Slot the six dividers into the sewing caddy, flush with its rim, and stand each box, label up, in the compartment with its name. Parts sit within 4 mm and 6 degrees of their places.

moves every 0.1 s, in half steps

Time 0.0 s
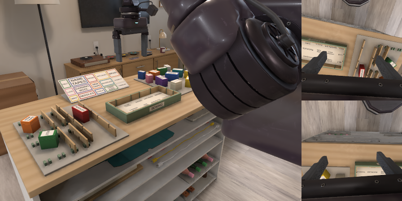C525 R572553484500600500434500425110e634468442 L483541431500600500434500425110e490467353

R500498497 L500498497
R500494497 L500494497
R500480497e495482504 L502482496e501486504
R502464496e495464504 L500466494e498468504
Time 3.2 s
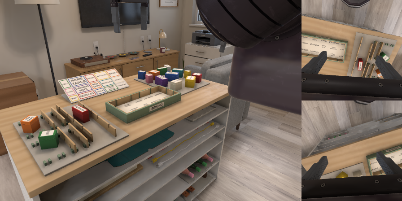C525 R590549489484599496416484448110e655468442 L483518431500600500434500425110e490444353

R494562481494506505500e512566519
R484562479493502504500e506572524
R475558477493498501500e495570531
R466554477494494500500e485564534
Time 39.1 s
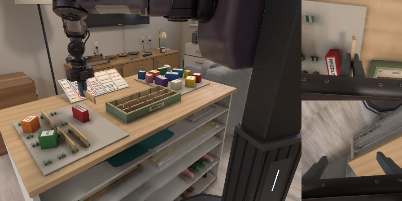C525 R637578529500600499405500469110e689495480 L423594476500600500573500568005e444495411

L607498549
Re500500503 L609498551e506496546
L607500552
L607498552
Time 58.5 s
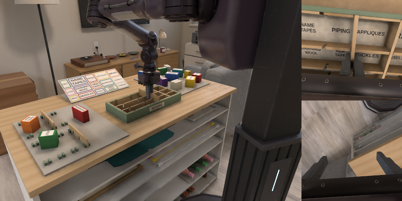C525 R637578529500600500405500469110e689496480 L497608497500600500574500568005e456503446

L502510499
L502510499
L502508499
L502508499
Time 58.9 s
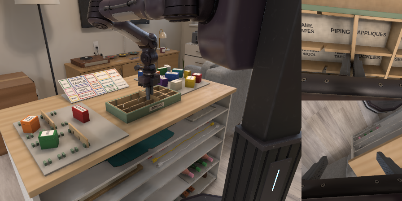C525 R637578529500600500405500469110e689496480 L497610497500600500573500568005e456504447

L502510499
L502510499
L502510499
L502508499
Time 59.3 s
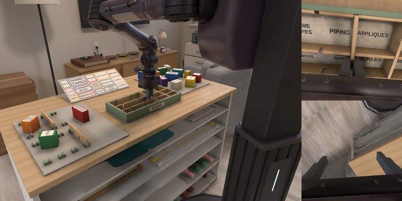C525 R637578529500600500405500469110e689496480 L497612497500600500574500568005e457506447

L502508499
hold
hold
hold
L499500498
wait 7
L499500498500500500511
hold
hold
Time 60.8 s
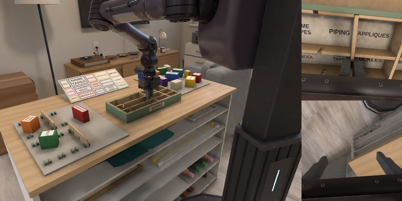C525 R637578529500600500405500469110e689496480 L497613497500600500574500568005e457506447

hold
hold
hold
L500496497
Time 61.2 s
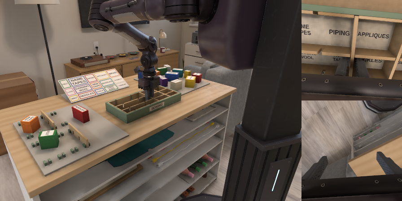C525 R637578529500600499405500469110e689496480 L497613497500600500573500568016e457506447

L502488496
L500474497
L498446494500496500500
L492426488500490500500
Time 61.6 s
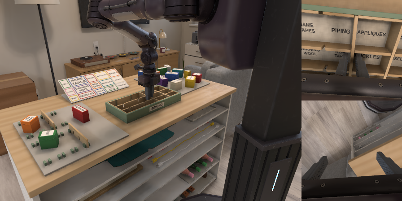C525 R637578529500600499405500469110e689496480 L497607497500600500573500569016e456503446

L481422472500474500500
L466432452499456498506
L452458436499436498500
L444482424500420500500
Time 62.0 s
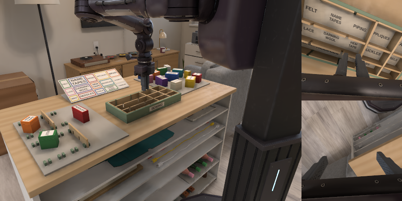C525 R637578529500600499405500469110e689496480 L490593488501600500547500588016e448498432

L439496415498414501500e471494406
L436500415500412500500
L437500417500412500500
L439500412499412498500
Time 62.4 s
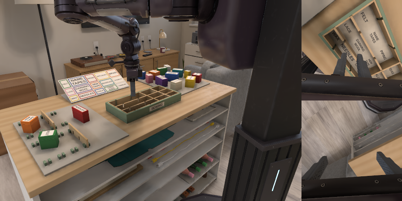C525 R637578529500600499405500469110e689496480 L477592469501600500482500598022e443498408

L438498414500412500500
L438500414498410501500
L439500415498410501500
L439500415500412500500
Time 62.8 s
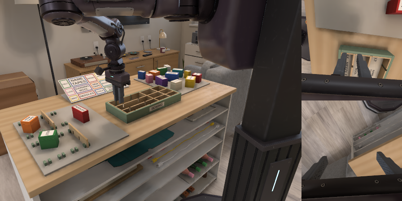C525 R637578529500600500405500469110e689496480 L463592451500600501423500564022e447497384

L438500414500412500500e537496406
L439500415500412500500e539500415
Re497504503 L439498415499412498500e543502425
L437498417497412500500e544498435
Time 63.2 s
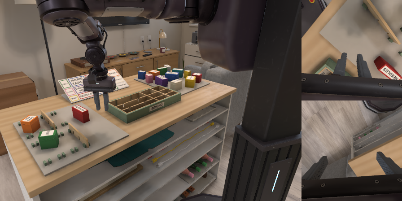C525 R637578529500600500405500469110e689496480 L449592432501600501400501502022e456496363

L440500417498414501500e542500445
L444504421498420501500e537502454
L453516435500432500500
L465526451500448500500
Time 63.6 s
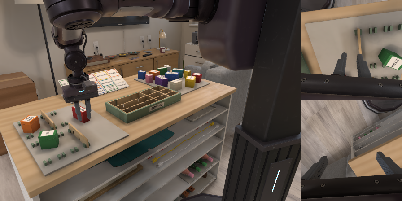C525 R637578529500600500405500469110e689496480 L437594415500600500417501444022e464496353

L479526470500470500500
L492520485498488501500
L498510494498496501500
hold
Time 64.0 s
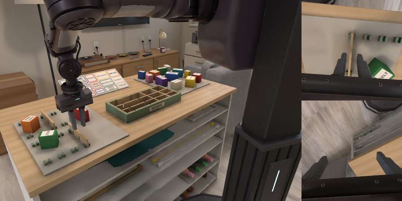C525 R637578529500600500405500469110e689496480 L434599411500600500426500432022e465496353

hold
hold
hold
L503498500
L504498502
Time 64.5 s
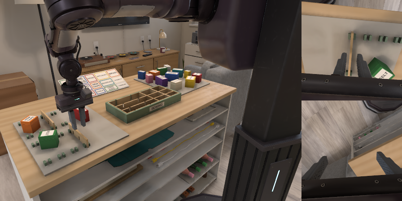C525 R637578529500600500405500469110e689496480 L434598411500600500426500433022e464496353

hold
hold
L502500499
L502508499
L502518499
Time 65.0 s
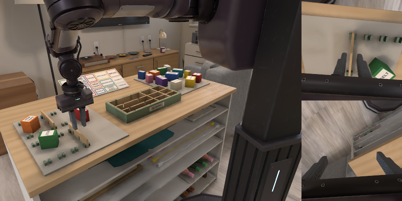C525 R637578529500600500405500469110e689496480 L434599412500600500426500433022e464496353

L502536499
L502550499e486508515
L500552497501498502500e486512518
L502546499501498502478
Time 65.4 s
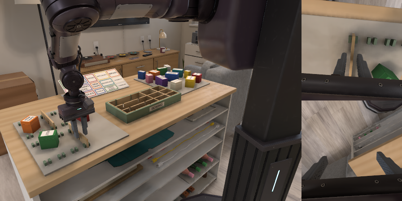C525 R637578529500600500405500469110e689496480 L434609412500600500427500432022e461498357

L503528497
L502510499
L502502499
hold
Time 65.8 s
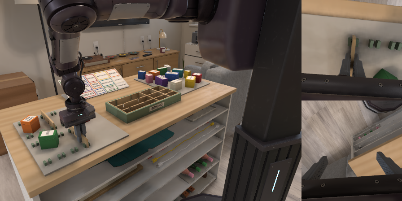C525 R637578529500600500405500469110e689496480 L434613412500600500427500432006e460498358

hold
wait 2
L502488499
L503472500502502499500
L504444505500508500500
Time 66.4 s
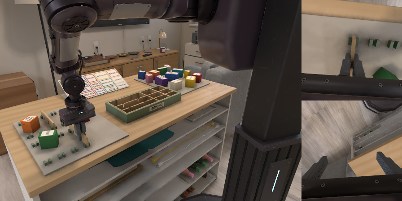C525 R637578529500600500405500469110e689496480 L434610412500600500426500432005e461498357

L509424511500516500500e517496483
L515426524500528500500e508496491
L523440538500542500500e494498508
L531468550500556500500e480498523
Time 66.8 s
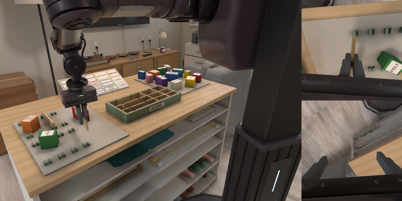C525 R637578529500600500405500469110e689496480 L438595417500600500414500449005e463496355

L534488560500566500500e469502541
L537498563500570500500
L538500565500572500500
L541500565500574500500
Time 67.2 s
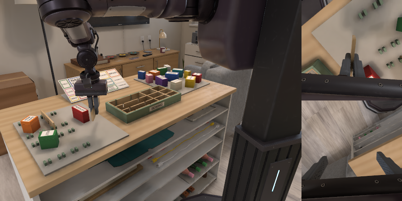C525 R637578529500600499405500469110e689496480 L445594431500600500400500500005e456496364

L540498566500574500500
L538498565502574499500
L538498565502572499500
L540498566501572502500
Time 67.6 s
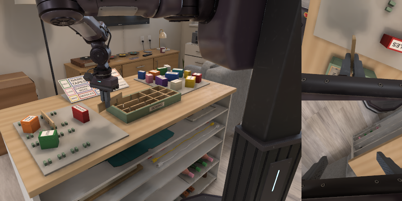C525 R637578529500600500405500469110e689496480 L454594446500600500416500554005e448497378

L538498565501574502500
L538498565502574499500
L538498565502572499500
L538498565500572500500e487500586
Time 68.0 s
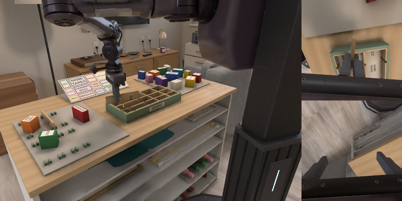C525 R637578529500600500405500469110e689496480 L462594461501600500458500591005e444498394

L538498565501574502500
L537498566501574502500
L540500563500574500500
L540498563502574499500
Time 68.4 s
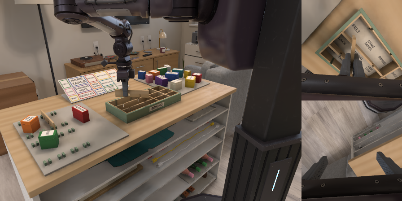C525 R637578529500600500405500469110e689496480 L470594476500600500514500599005e444498413

L539498562502572499500
L536498559500566500500
L531502553501560502500e520492571
L524514543503548500500e520500559
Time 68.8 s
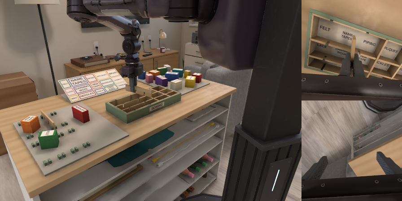C525 R637578529500600500405500469110e689496480 L478595489500600500561500580005e447497429

L517528528502534499500e517510544
L509532513500520500500
L504526505
L500514500502502499500
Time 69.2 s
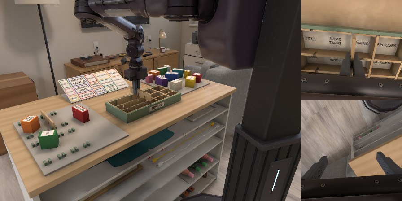C525 R637578529500600499405500469110e689495480 L481601494500600500573500568005e450499435

hold
L499498496500500500500
L500498497
hold
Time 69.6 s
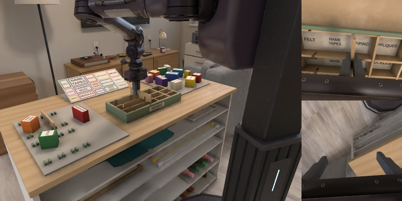C525 R637578529500600500405500469110e689495480 L481601494501600500574499568005e450500435

L500504497
L500508497498500501500
hold
hold
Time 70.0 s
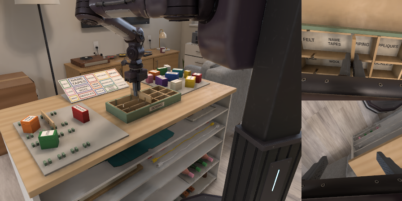C525 R637578529500600499405500469110e689495480 L481603494500600499574501568005e450500436

L499498498
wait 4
L497498497
hold
hold
hold
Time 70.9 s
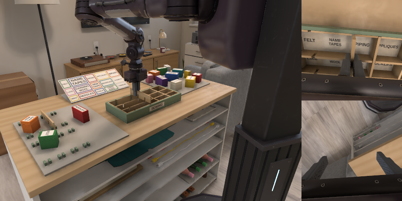C525 R637578529500600500405500469110e689495480 L480602494500600499574500568005e450500435

L500502497
L500506497
L500510500
L500510500
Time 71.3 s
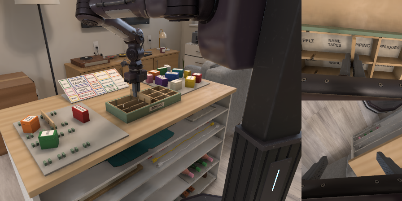C525 R637578529500600500405500469110e689495480 L480604494500600499574501568005e450501436

L500510497
L502510499
L502510499
L502508499
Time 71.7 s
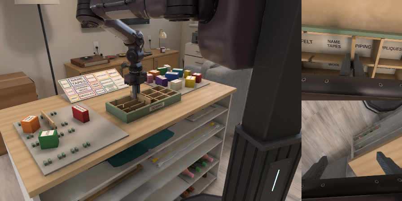C525 R637578529500600500405500469110e689495480 L480606494500600499574501568005e450502436

L502508499
L502510499
L502510499
L502510499
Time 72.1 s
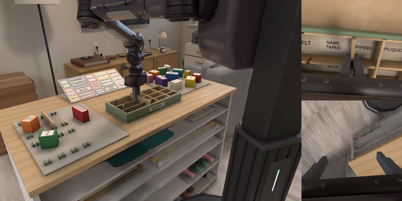C525 R637578529500600500405500469110e689495480 L480609494500600499574501568005e451503437

L502510499
L502510499
L502510499
L502510499
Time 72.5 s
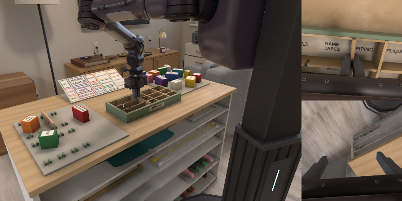C525 R637578529500600500405500469110e689495480 L480611494500600499574501568005e451504437

L502510499
L502510499
L502506499
L502502499
hold
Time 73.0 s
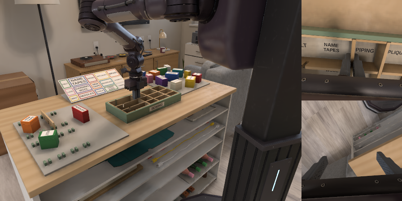C525 R637578529500600500405500469110e689495480 L480613494500600499574501568005e452505438

hold
L499500498
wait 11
L500498497500500500511
hold
hold
L499500498
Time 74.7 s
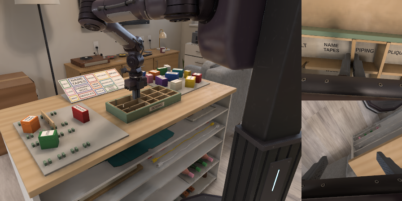C525 R637578529500600499405500469110e689495480 L480613494500600499574501568012e451505438

hold
hold
L500498497
L502490499
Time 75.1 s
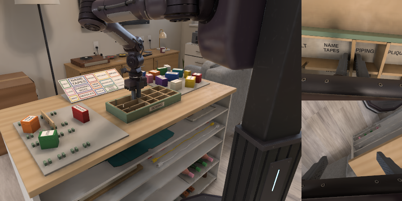C525 R637578529500600500405500469110e689495480 L480613494500600499574501568016e451505438

L502476499
L496450495
L486424491
L466420482
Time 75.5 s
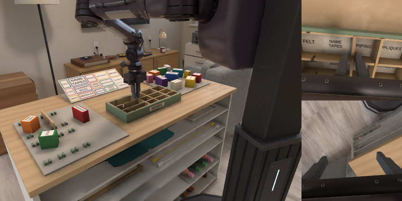C525 R637578529500600499405500469110e689495480 L479602493500600500574500568016e449501434

L440430471500500500506
L412456458
L393484448
L383498443
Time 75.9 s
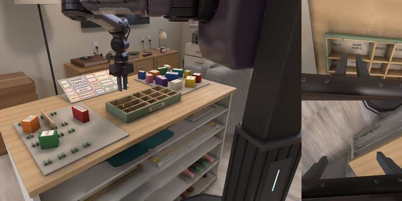C525 R637578529500600500405500469110e689495480 L461592485500600500574500568022e445496418

L380500443e490494437
L382498444e493490447
L383498446
L382498444
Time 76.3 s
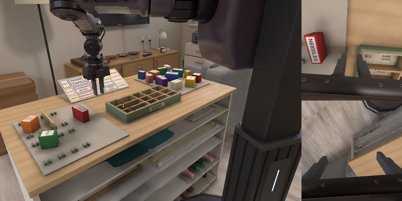C525 R637578529500600500405500469110e689495480 L435592473500600500574500568022e443495405

L382500444
L382500444
L383498443
L385498444
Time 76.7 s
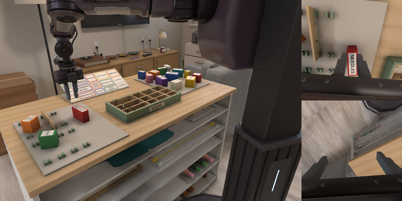C525 R637578529500600500405500469110e689495480 L409592460500600500574500568022e443496401

L390500448
L404512454
L424522463
L453524477
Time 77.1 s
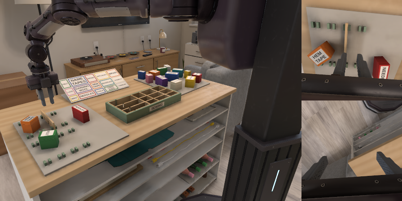C525 R637578529500600500405500469110e689495480 L387595450501600500574500568022e444499410

L479520489
L493510495501500502500
hold
hold
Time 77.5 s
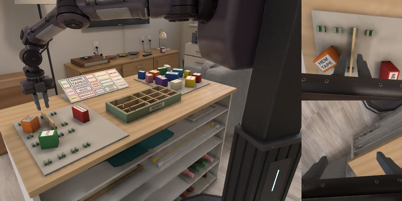C525 R637578529500600500405500469110e689495480 L384598449500600500574500568022e444501413

hold
hold
hold
L504498499
L507498499
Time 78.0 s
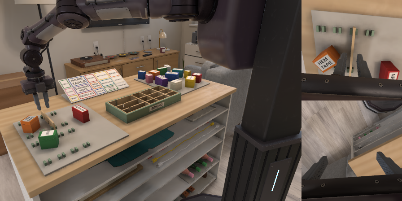C525 R637578529500600500405500469110e689495480 L384598449500600500574500568022e444501413

hold
hold
hold
L505506496
L508518493
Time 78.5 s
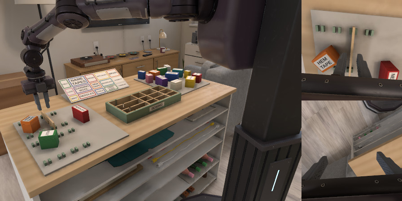C525 R637578529500600500405500469110e689495480 L385599449500600500574500568022e444501413

L509536492
L506550495500498500500
L504552499
L503546500500500500478
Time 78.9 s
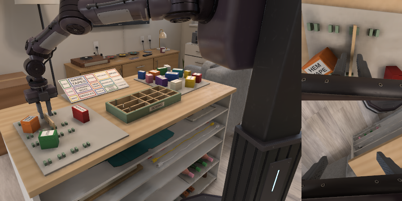C525 R637578529500600500405500469110e689495480 L386609448500600500573500568022e445506415

L503528497
L503510497
hold
hold
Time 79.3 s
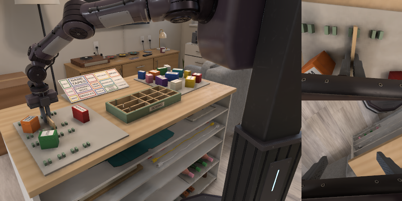C525 R637578529500600500405500469110e689495480 L386613448500600500573500568006e446509417

hold
hold
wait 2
L502486499
L503470497
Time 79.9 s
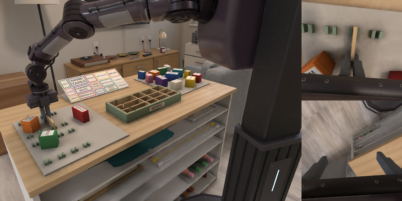C525 R637578529500600500405500469110e689495480 L385613448500600500573500568005e445508417

L503442497e493460480
L504420499500498500500
L510418499500492500500
L520430501500486500500
